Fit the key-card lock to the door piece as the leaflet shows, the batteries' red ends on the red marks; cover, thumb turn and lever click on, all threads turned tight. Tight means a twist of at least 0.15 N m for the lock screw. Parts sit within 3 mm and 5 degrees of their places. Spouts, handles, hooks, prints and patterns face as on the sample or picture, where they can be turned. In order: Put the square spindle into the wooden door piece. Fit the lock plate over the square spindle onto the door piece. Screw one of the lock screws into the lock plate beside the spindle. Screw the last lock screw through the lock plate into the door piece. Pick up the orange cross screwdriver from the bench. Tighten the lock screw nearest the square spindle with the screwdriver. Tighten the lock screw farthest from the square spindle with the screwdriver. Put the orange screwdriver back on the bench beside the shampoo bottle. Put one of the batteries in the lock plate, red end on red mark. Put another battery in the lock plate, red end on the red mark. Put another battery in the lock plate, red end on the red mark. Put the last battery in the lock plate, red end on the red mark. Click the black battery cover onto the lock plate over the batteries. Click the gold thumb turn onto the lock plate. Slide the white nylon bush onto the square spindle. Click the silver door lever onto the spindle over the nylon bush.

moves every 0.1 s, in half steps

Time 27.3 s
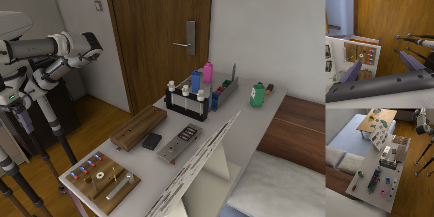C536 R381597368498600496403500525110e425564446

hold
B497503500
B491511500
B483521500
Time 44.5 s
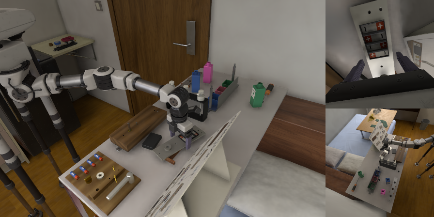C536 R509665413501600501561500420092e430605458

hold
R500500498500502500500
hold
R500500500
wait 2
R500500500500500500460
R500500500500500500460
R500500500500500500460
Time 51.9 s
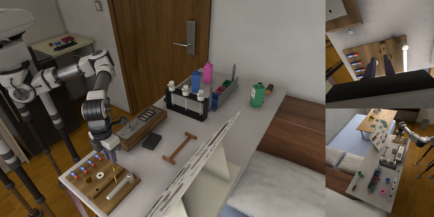C536 R442651378500600501578500438022e427589467

R498540496
R500516500
hold
hold
hold
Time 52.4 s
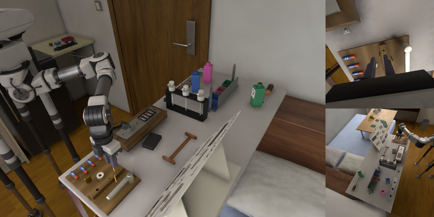C536 R442655377500600500578500438022e428592467

R500508500
R500518500
R500524500
R500520500
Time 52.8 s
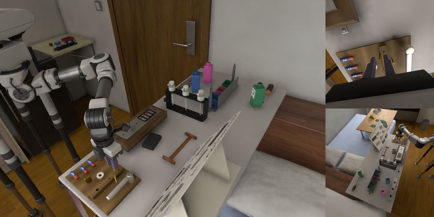C536 R442658378500600500578500438022e428593467

R500512500
hold
hold
R500500500500500500478
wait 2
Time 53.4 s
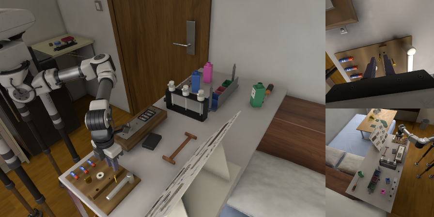C536 R442659378500600500578500438022e428594467

hold
hold
hold
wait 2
R500476502500496500500e500498500
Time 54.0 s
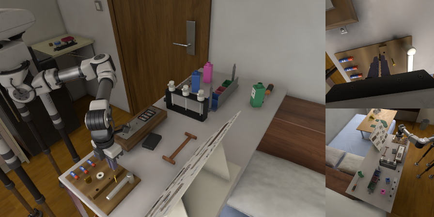C536 R442659378500600500578500438007e428594467

R501452506500492500500e495480508
R504430524500484500500e490468521
R505426547500478500500
R507440573500470500500
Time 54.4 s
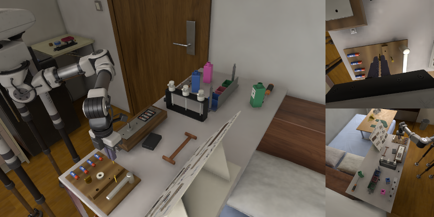C536 R442650380500600500583500444007e426588471

R507464591500466500500
R508486603500466500500
R509496607500468500500
R511500608500468502500
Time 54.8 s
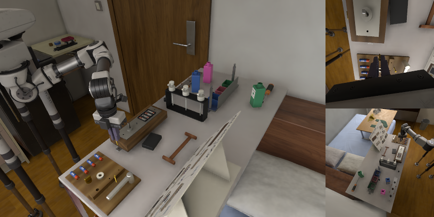C536 R444643401501600500594499467007e419585488

R510502603502470502500
R506512579502476500500
R503522551502484500500
R502518520500492500500
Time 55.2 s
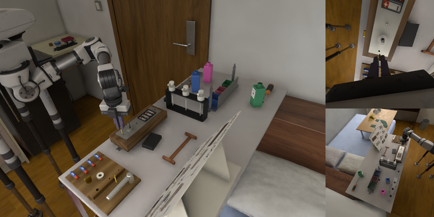C536 R446645417500600500599500483007e411585501

R501508506500496500500
hold
hold
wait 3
R500504500
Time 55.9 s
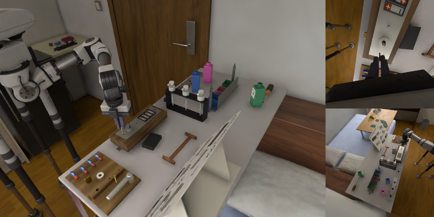C536 R446646418500600500599500485007e411585502

R502510500
R500516500
R500522500
R500526500e504520502
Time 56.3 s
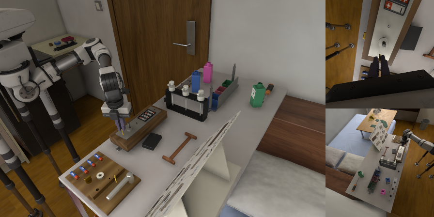C536 R446649418500600500599500485007e411587502

R500528500
R500528500
R500528500500504500500
R500518500500522500500
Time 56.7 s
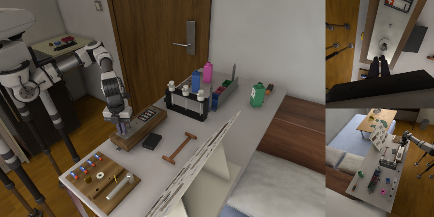C536 R446654418500600500599500484007e412590502

R500508500500546500500
R502502500500578500500
R502502500500602500500
R502502500500614500500
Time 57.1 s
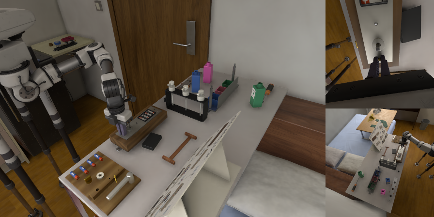C536 R446655418500600500581500441007e412592502

R502502500500616500500e502522502
R500502500500616500500
R500502500500616500500
R500502500500618500500
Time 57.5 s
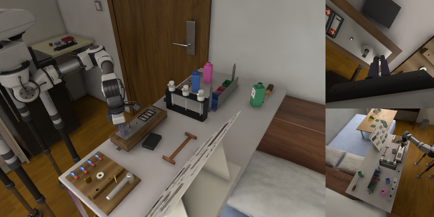C536 R446655418500600500515500401007e413596502

R500502500502618500500
R500502500502618500500e504520498
R500502500500616500500
R500502500500616500500
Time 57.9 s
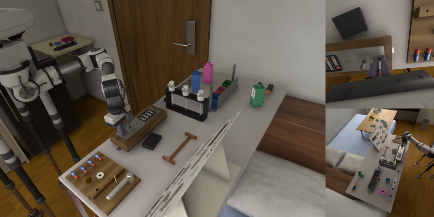C536 R446655418500600500439500420007e413599502

R500502500500616500500
R500502502502618500500
R500502502502618500500
R500502502502616500500
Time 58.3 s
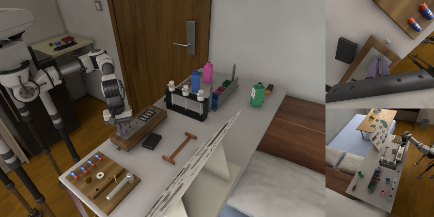C536 R446655418500600500401500488007e413600502

R500502502500616500500e500518502
R500502502500616500500
R500502502502616500500
R500502502502616500500
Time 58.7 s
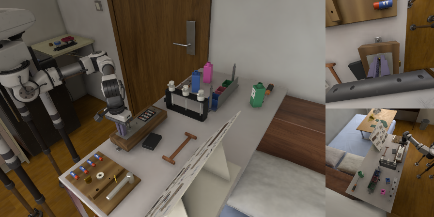C536 R446655418500600499416500554007e413602503

R500502502502618500500
R500502502502616500500
R500502502502616500500e500512502
R500502502502616500500
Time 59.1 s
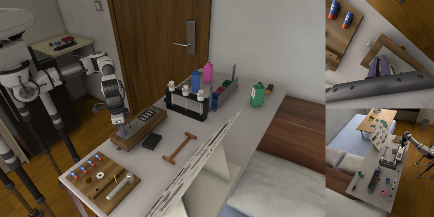C536 R446655418500600500490500600007e413604503

R502502502502616500500
R502502502502616500500
R502502502502612500500
R502502502502594500500
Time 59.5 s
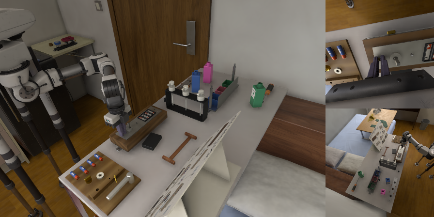C536 R446655418500600500564500577007e413605502

R502502502500570500500
R502502502500538500500e500508500
hold
R502502502502502500500
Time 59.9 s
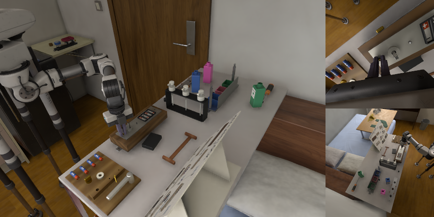C536 R446655418500600499585501552007e413606502

hold
hold
R502502502500498500510
R502502502500498500506
hold
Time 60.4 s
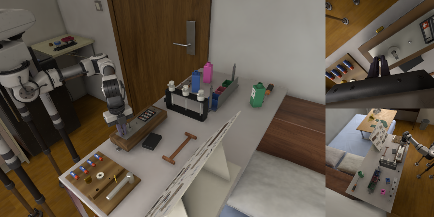C536 R446655418499600500585501552011e413606502

hold
R500498500500488500500
R498498498500466500500
R500498498500436500500
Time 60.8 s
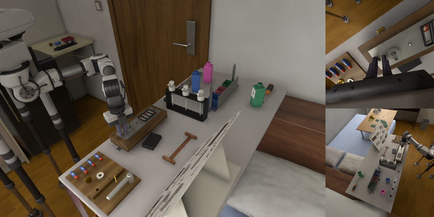C536 R446655419499600500582501557013e413606502

R500500498500406500500
R500500500500388500500
R500500500500382500500
R500500500500382500500e500498500
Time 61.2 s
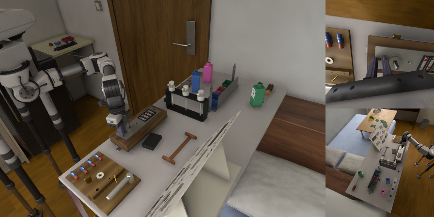C536 R446655418499600500522500598013e413604502

R500500500500380500500
R500500500500380500500
R500500500500380500500
R500498500500382500500
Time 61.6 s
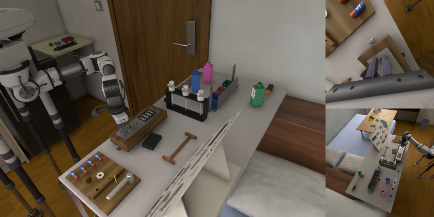C536 R446655418500600500443500582013e413603502

R500500500500382500500
R500500500500380500500e500498500
R500500500500380500500
R500500500500380500500
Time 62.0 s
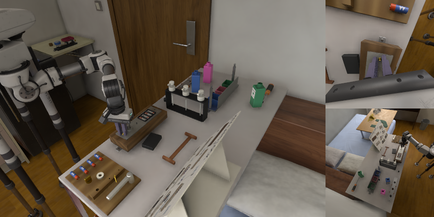C536 R446655418499600500403500525013e413602502

R500500500500382500500
R500500500500380500500
R500500498500380498500
R500500500500380498500
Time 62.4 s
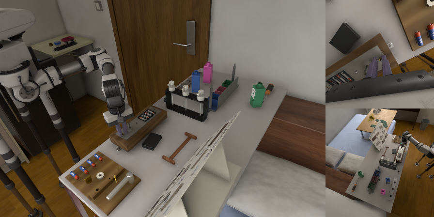C536 R446655418499600500416499446013e413599502

R500500500500382500500
R500500500498382500500
R500500498500380500500e500490498
R498500500500380500500
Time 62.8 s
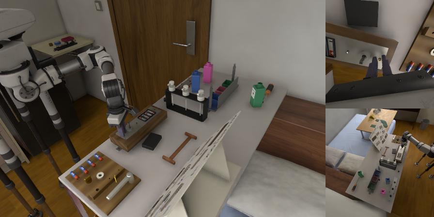C536 R446655418500600500492500400013e413596502

R500500500500380500500
R500498500500382500500
R500498500500382500500
R500500500500380500500e498488500
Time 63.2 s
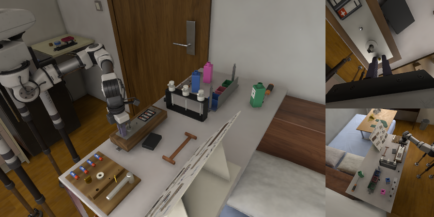C536 R446655418500600500567500426013e412593502

R500502500500380500500
R500500500500392500487
R500500500500416500500
hold
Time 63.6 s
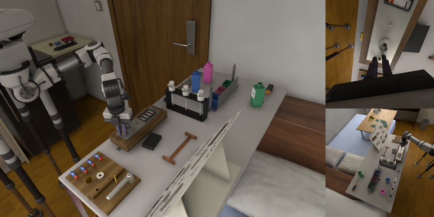C536 R446655418499600500599501484013e412590502

R500500500500508500500
R500500500500556500500
R500500500500592500500
R500500500500612500500e504522500
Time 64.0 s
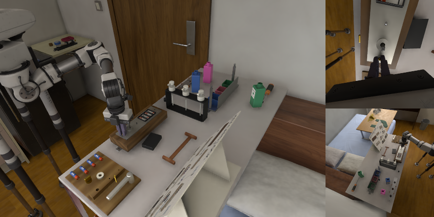C536 R446655418499600500593501463007e412591502

R502500500500620500500
R502500500500620500500
R502500500500620500500
R502500500500620500500
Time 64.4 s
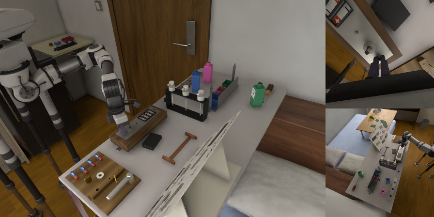C536 R446655418499600500536500407007e413594502

R502500500500620500500e502520502
R502500500500618500500
R502500500500618500500
R502500500500620500500
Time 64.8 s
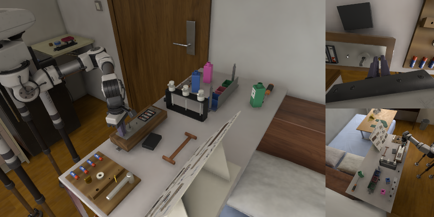C536 R446655418499600500457500410007e413598502

R502500500500620500500
R502500500500620500500
R502500500500620500500e502516498
R500500500500620500500
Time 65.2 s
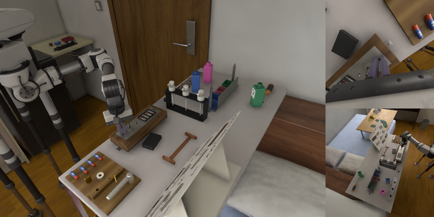C536 R446655418500600500408500461007e413600502

R500500500500620500500
R500500500500620500500
R500500500500620500500
R500500500500620500500
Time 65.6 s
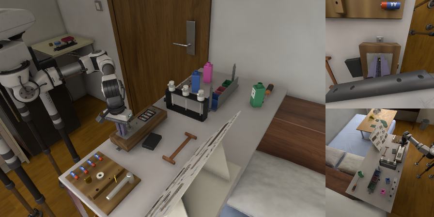C536 R446655418500600500414500550007e413602502

R500500500500620500500e502512496
R500500500500620500500
R500500500500620500500
R500500500500620500500
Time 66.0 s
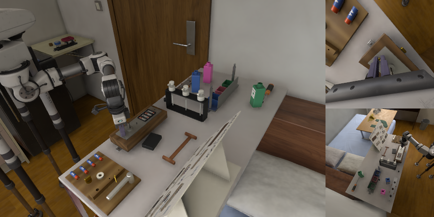C536 R446655418500600500468500595007e413603502

R500500500502620500500e502512498
R500500500502620500500
R500500500500620500500
R500500500500606500500
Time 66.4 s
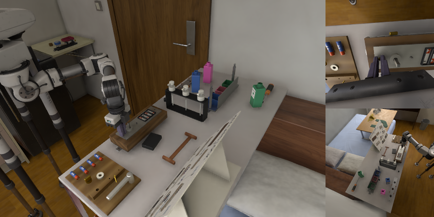C536 R446655418500600500557500582007e414605502

R500500500500584500500
R500500500500556500500
R500500500500528500500
hold
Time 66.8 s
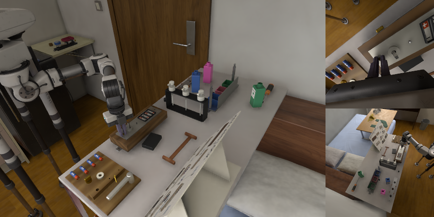C536 R446655418500600500586500551007e414605502

hold
R500500500500500500510
R500500500500500500506
hold
hold
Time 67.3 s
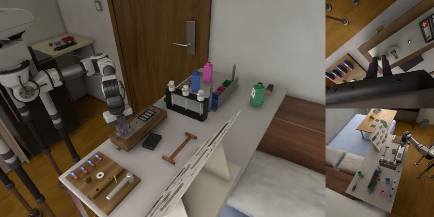C536 R446655418500600500586500551013e414605502

hold
hold
R500500500500496500500
R500500500500476500500
R500500500500452500500
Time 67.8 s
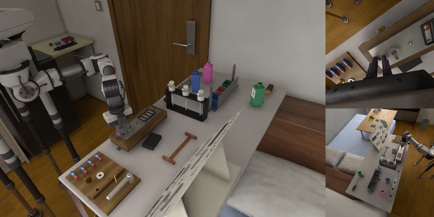C536 R446655418500600500583500556013e414605502

R500500500500420500500
R500500500500396500500e500498500
R500498500500384500500
R500498500500382500500
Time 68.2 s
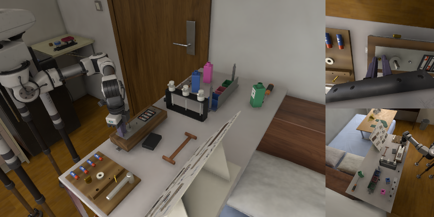C536 R446655418500600500523500597013e414605502

R500498500500380500500
R500500500500380500500
R500500500500380500500e500496500
R500500500498380500500
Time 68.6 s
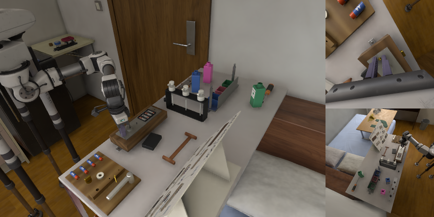C536 R446655418500600500444500583013e414603502

R500502500498380500500
R500500500500380500500
R500500500500382500500
R500500500500382500500
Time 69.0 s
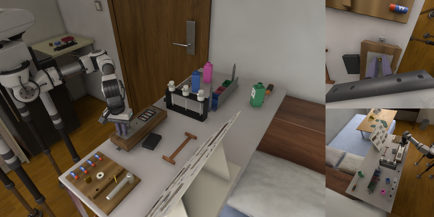C536 R446655418500600500403500526013e413601502

R500500500500380500500e500496500
R500500500500380500500
R500500500500380500500
R500500500500380500500
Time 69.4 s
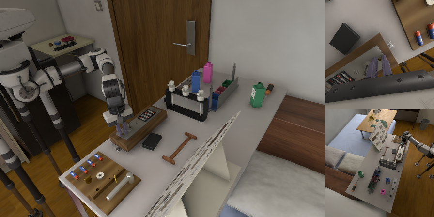C536 R446655418499600500421500438013e413599502

R500500500500380500500
R500500500500380498500
R500500500500380498500
R500500500500382500500
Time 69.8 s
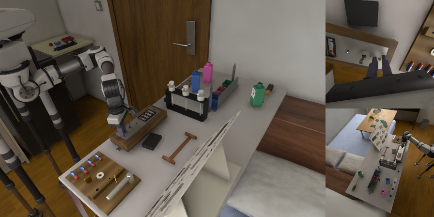C536 R446655418500600500492500400013e413596502

R500500500498382500500e498492500
R500500500500380500500
R500500500500380500500
R500498498500380500500
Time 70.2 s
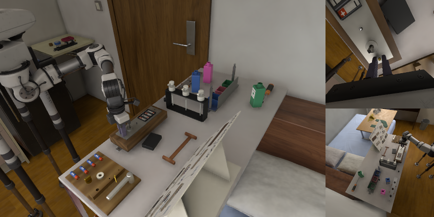C536 R446655418499600500567500426013e413594502

R500500500500380500500
R500500500500384500487e498486500
R500500500500404500500
R500500500500432500500
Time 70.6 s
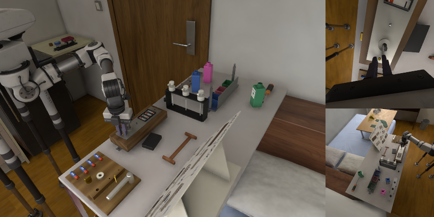C536 R446655418499600500599501489013e412591502

R500500500500484500500
R500500500500532500500
R500500500500578500500
R500500500500604500500
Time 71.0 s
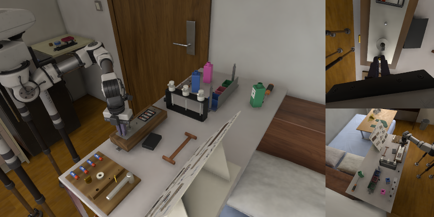C536 R446655418499600500593501462007e412591502

R502500500500618500500e502522504
R502500500500620500500
R502500500500620500500
R502500500500618500500
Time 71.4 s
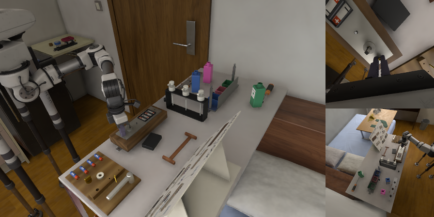C536 R446655418499600500536500407007e413594502

R502500500500618500500
R502500500500620500500e502520502
R502500500500620500500
R502500500500620500500
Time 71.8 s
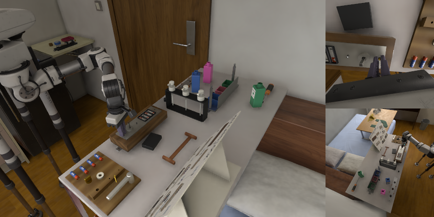C536 R446655418499600500456500410007e413598502

R502500500500620500500
R502500500500620500500
R502500500500620500500
R502500500500620500500e502516498
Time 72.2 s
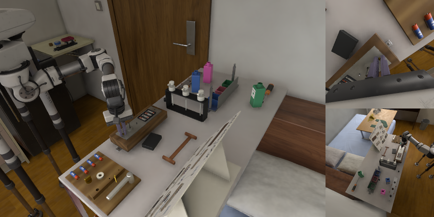C536 R446655418500600500404500471007e413599502

R500500500500620500500
R500500500500620500500
R500500500500620500500
R500500500500620500500
